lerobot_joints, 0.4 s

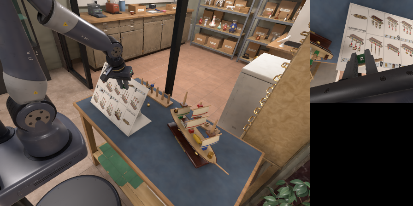R joints 2 13 113 8 38 -38, 434 7 1060, 29 8 -95, -49 87 -8, 17. Torso joints 576. Base. Camera 24 -546 1506, 60 51 -62, 69 -72 8
{"j1.pos": 2.0, "j2.pos": 12.9, "j3.pos": 112.6, "j4.pos": 8.3, "j5.pos": 37.7, "j6.pos": -37.8, "grip.pos": 16, "t1.pos": 576.3, "forward.pos": 0.0, "left.pos": 0.0, "turn_left.pos": 0.0}

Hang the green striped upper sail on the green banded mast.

{"j1.pos": 12.7, "j2.pos": 18.1, "j3.pos": 103.0, "j4.pos": 16.8, "j5.pos": 46.9, "j6.pos": -20.1, "grip.pos": 0, "t1.pos": 576.3, "forward.pos": 0.1, "left.pos": 0.0, "turn_left.pos": 0.0}
